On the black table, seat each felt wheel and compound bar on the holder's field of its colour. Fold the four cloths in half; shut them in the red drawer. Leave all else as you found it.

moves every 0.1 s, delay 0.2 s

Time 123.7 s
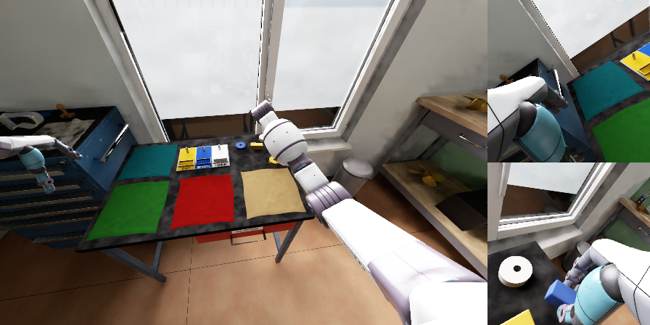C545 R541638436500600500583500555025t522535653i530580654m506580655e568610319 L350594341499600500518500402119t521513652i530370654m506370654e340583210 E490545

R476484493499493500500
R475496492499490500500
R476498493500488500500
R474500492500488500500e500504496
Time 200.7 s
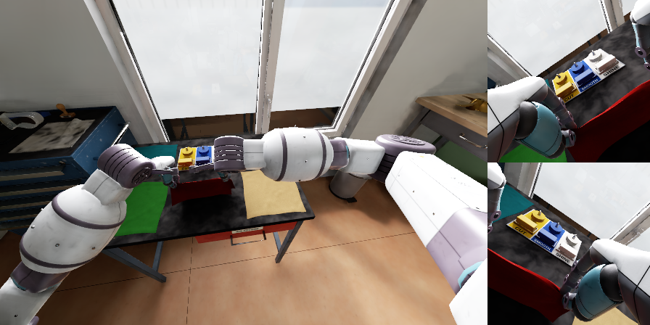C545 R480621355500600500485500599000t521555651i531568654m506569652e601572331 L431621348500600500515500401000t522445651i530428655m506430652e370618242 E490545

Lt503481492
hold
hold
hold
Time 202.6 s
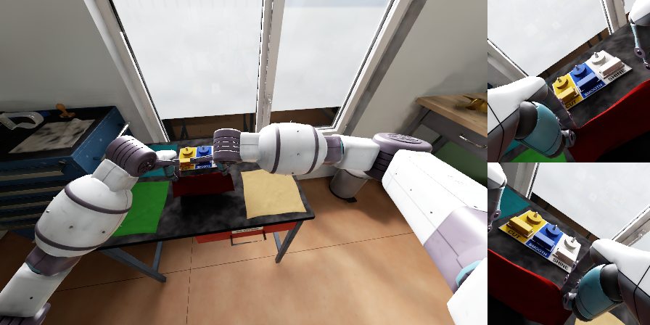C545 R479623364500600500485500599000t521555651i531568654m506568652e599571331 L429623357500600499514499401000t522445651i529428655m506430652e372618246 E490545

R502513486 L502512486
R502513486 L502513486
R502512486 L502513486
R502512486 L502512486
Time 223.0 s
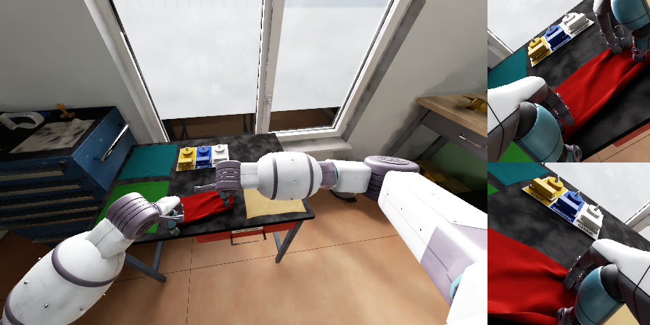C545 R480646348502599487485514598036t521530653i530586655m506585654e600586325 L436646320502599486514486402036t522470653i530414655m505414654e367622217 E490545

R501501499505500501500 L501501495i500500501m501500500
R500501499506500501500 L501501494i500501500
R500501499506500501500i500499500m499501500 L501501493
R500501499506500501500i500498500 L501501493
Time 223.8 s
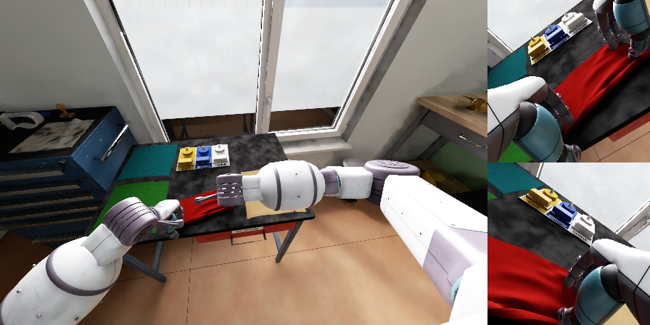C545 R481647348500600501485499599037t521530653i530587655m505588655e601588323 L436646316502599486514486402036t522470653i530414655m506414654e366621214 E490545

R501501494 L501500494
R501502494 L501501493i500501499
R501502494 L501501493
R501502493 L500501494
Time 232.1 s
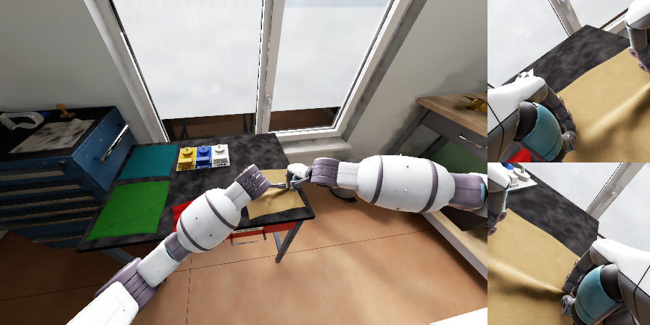C545 R554648364500600500485500599004t523550648i529571651m506578653e656562284 L506647357500600501515501401005t523449648i530428652m506421652e422635268 E490545

Rt500504499i500496499m500497500 Lt501485495i500510497m500506499
Rt500502500i500497499 Lt498514504i500492503m500499502
Rt500499501i500499500m500499501 Lt498519505i500489503m500496502
Rt500496502i500501501m500501501
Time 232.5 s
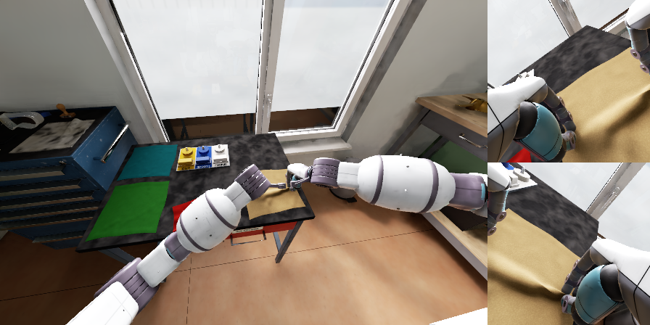C545 R554648364500600500485500599001t523551649i530570652m506574652e656561284 L506647357500600501515501401000t523446648i530431651m506423652e422635268 E490545

Rt499494502i500502501m500501501 Li500494501
L500501501i500496501m499498501
Rt499490502i500509501m500506501
Rt500490502i500512502m500509502 Lt500501501
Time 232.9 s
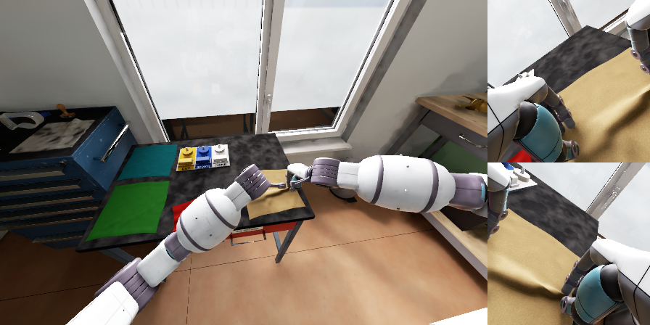C545 R554648364500600500485500599004t522548651i530570653m506573653e656561284 L506647357500600501515501401023t521464653i530421654m506420654e422635268 E490545

Rt500490502i500513502m500509502 Lm500498501
Rt500492501i501509501m500507501
Rt500493501
hold
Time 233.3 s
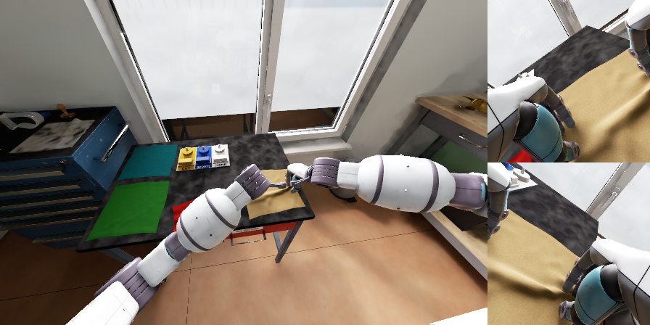C545 R554648364500600500485500599021t522539653i530580654m506580654e656561284 L507647357500600501515501401024t521464653i530420655m505420655e422635269 E490545

Rm499502501
Ri500501501
Ri500500501m499500501
Rt500495500m500502500 Lt500502500i500498501m500497500
R500501500 L500500500t500504500i500496501m500496500
R500499500t500496500i499501500 L500498500t501503500i500497501m500497500
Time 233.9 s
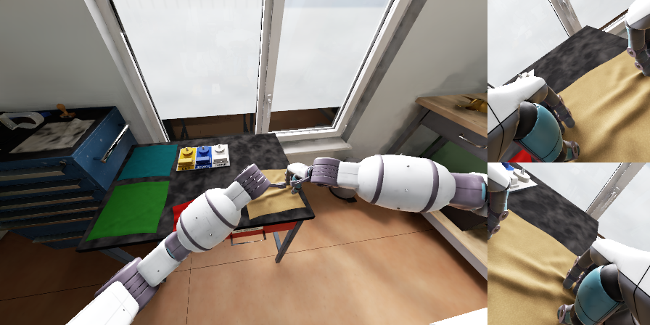C545 R554648364500600500485500599030t521534653i530584655m505583655e656561284 L507647357500600501515501401024t521464653i530419655m506420655e422635269 E490545

R500497500t500496500i499505499m500504500 L500497501t501506500i500494500m500496500
R500496500i499506499m500504500 L500496501t500506500i500493499m500495500
Ri500504500 Li500495499
Ri501501500 Li500498500
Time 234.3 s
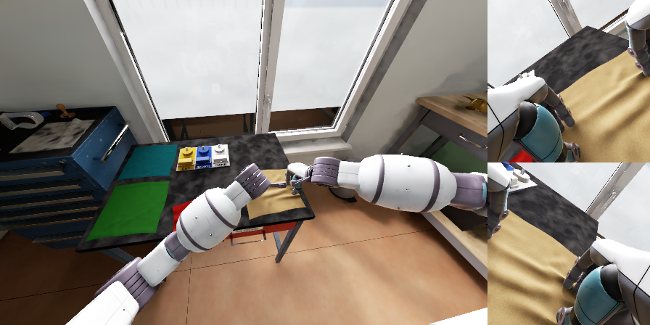C545 R554647364500600500485500599036t521529653i530585655m506586655e656561283 L506646357500600501515501401031t522468653i530416656m506416655e422635269 E490545

Lt500501500
Rt500501500i500499500 Li500501500
hold
hold
R500501500 L500501500
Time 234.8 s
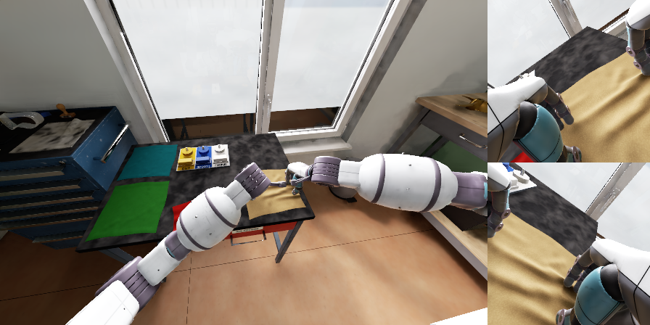C545 R554646364500600500485500599040t521528653i530589655m505589655e657561283 L506645357500600501515501401040t521472653i530412655m506411655e422635269 E490545

R500504500 L500504500
R500506500 L500506500
R500507500 L500507500
R500506500 L500506500
hold
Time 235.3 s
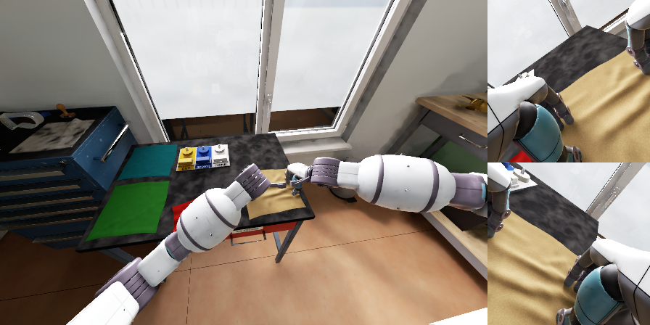C545 R554648364500600500485500599040t521528653i530588655m505589655e656561284 L506647357500600501515501401041t521473653i530412655m506412655e422635269 E490545

R501505500 L500505500
Rt501499500m501499500 L500504500
R501504500 Lm501501500
hold
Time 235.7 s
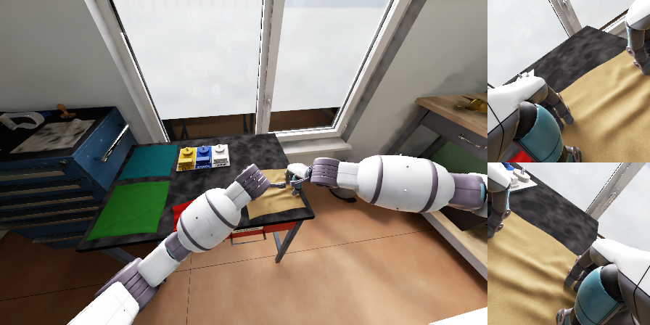C545 R554648364500600500485500599040t521528653i530588655m505589655e656562284 L507647358500600501515501401041t521472653i530412655m505411654e422635269 E490545

R500503500 L500503500
Ri501500499
Rt500503500i500496500m500497500 Lt500497500i500503500m500503500
Rt500505500i500495500m500495500 Lt500495500i500505500m500505500
Li500505500
R501504500t500505500i500495500m500495500 Lt500494500i500506500m500505500
Rt500506500i500494500m500494500 Lt500494500i500506500m500505500
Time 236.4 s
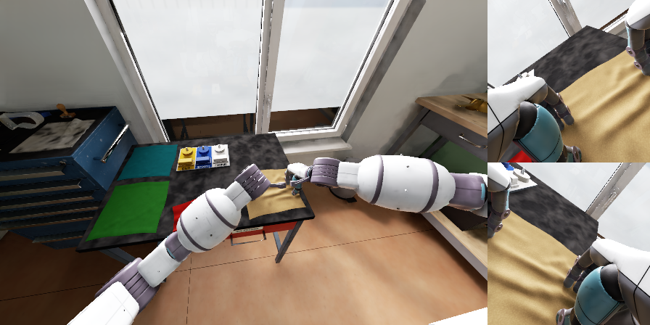C545 R554648364500600500485500599038t521528653i530586655m506587655e656562284 L507647357500600501515501401038t521472653i530413655m506413655e422635269 E490545

Rt500501500 Lt500494500i500506500m500505500
R501503501i500494500m500494500 Lt500498500i500506500m500505500
Ri500494500m500494500 Lt500498499i500506500m500505500
R501504501i500494500m500494500 Li500507500m500505500
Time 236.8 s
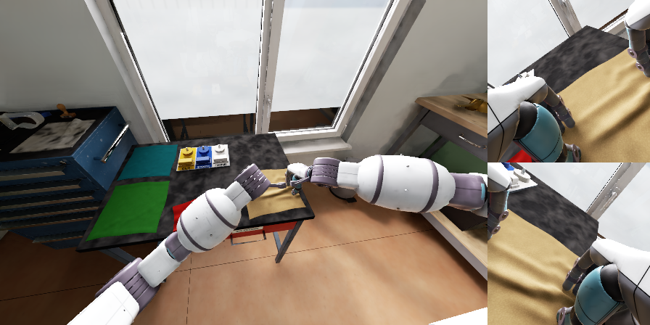C545 R554648364500600500485500599031t521530654i530580655m506582655e656562284 L507647357500600501515500401030t521470654i530420655m506419655e423635269 E490545

Ri500493499m500494499 Lt500498499i500507499m500506500
Ri500493499m500494499 L500503500i500508499m499506499
Rt500504499i500497499m500499499 L500503499i500503499m499506500
Rt501513497i500491497m500498498 Lt500496499i500503499m500502499
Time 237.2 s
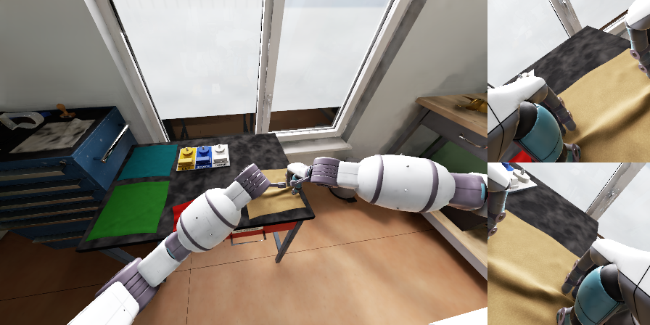C545 R554648364500600500485500599026t521529654i530575655m506576655e656562284 L507647358500600501515501401023t521468653i530425656m506424655e423635268 E490545

Rt502523495i499485495m500495498 L500503499t501485497i500509497m500504498
Rt503528492i499480492m500492497 Lt502475493i499515494m501507496
R500502499t502520494i499485494 Lt502474492i499517493m501508496
Rt502515494i500488495m500494498 L500502500i499512495m500506498
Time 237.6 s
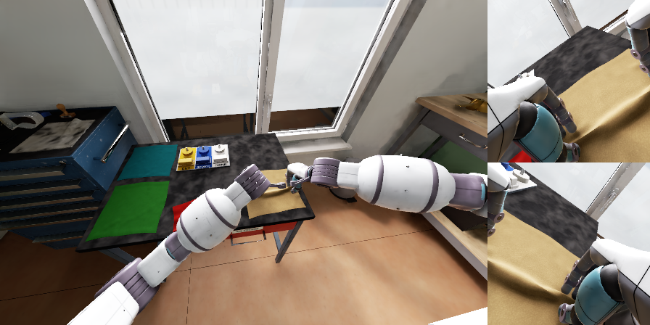C545 R554648364500600500485500599010t522541651i530569654m506572653e656562284 L506647358500600501515501401015t522464652i530430654m506428654e422635268 E490545

R500502500t502515494i500487495 L500502500m500504499
R501503500t502516495i500486495m500497500 Lt502487496i500511496
Ri499485495m500498500 L500503500t503486496i500513496m500503500
Rt502517494i499485494m500497500 Lt503486495i500513495m500503500
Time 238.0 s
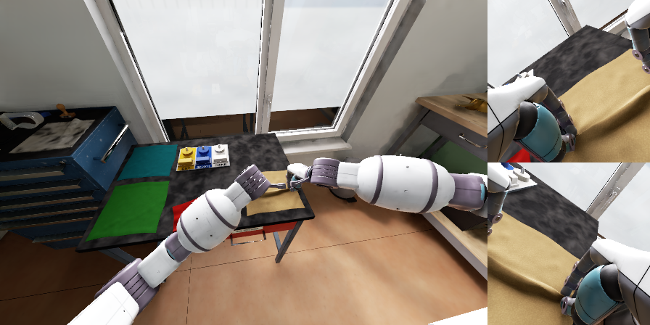C545 R554648364500600500485500599000t522548650i530565653m506564650e656562284 L507647357500600501515501401000t521450649i529438652m506436651e422636268 E490545

R500504500t502518494i499483494m500496500 Lt503484495i500514495m500504500
Rt502519493 Lt503483494i500515494m500504499
Ri500483493
Rt503522492i499482493m500496499 Lt504482493i499516494m500504499
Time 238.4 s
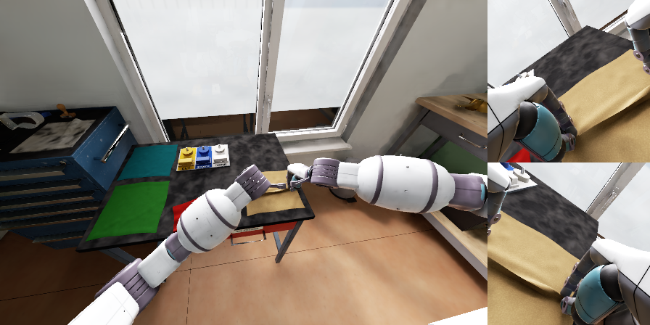C545 R554648364500600500485500599000t522547651i529564653m506562651e656562284 L507647358500600501515501401000t521450650i529439653m506439651e423636268 E490545

Lt504481493
Lm501504499
Rt505523492i503482493m501496499 L498505501t505479493i503517493
Rm501496498 Lm501503499
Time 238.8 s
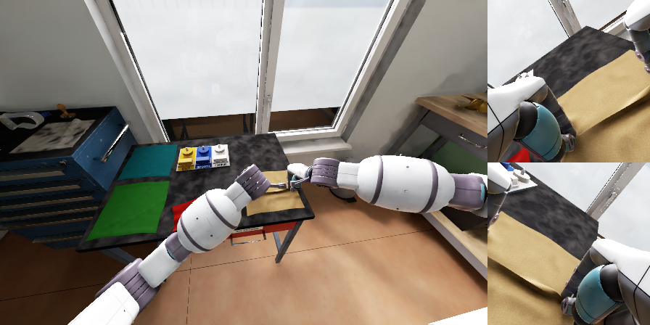C545 R554648364500600500485500599000t519546651i525562654m506560652e656562284 L507647357500600501515501401000t519451651i526439654m506441651e423636268 E490545

R500504500t505524491i501482492 L498504500t505479492
R498502500t503525491m500495498 L498503500t504478491i500518492m500505498
R498499500i494485493 L498500501
R500494500i495484493 L499495501
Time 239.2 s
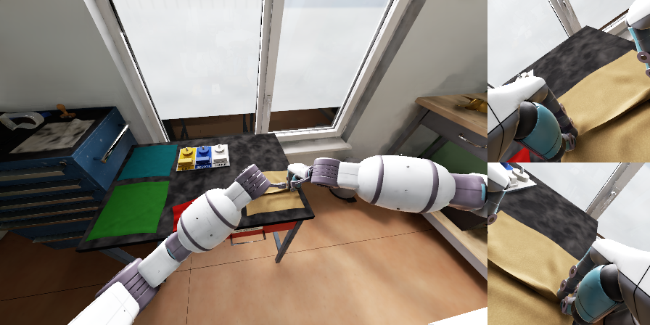C545 R554648364500600500485500599000t521547652i534559654m506560652e656562284 L507647358500600501515501401000t520451651i529439654m507441652e422636268 E490545

R500489501m501494497 L499490501
R500483501i496482492m501493497 L500484500
R500481500t504525490 L500481500499500500500
R500480500 L500480500
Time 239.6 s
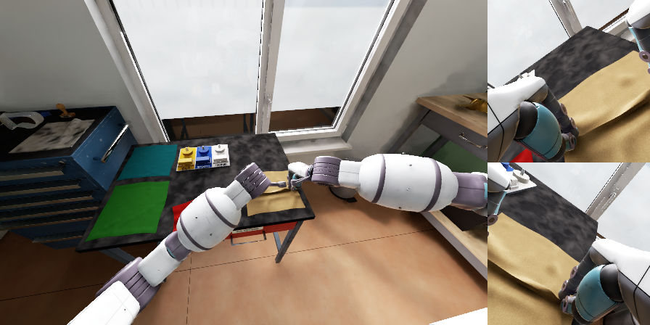C545 R554646364500600500485500599000t520547652i531560654m506560653e657561283 L506645357500600501515501401000t521451651i531440654m507443651e423635269 E490545

R501481500 L500481499
R501487500 L501487499
Li498513493m500501499
hold
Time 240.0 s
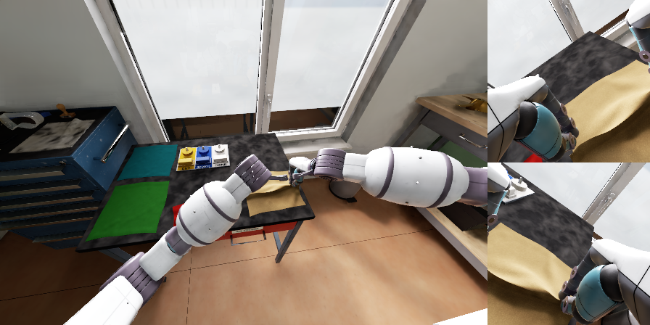C545 R554638364500600500485500599000t520547652i531560654m506560653e658558282 L506637357500600500515500401000t521451651i531440654m507443651e424633272 E490545

R500500500 L500500500t503479492
Lt502487495i499509495m500499500
Lt501495498i499504498m499497501
Lt500503500i500499500m499495502
